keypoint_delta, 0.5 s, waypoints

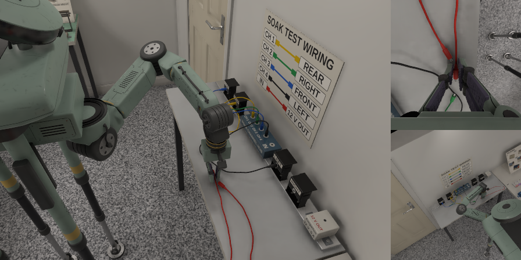R 61 723 593, 0 100 0, -98 0 -19, 10. Base. Camera 756, 0 66 75, 100 1 0

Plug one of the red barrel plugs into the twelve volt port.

R509427484504498497524500513
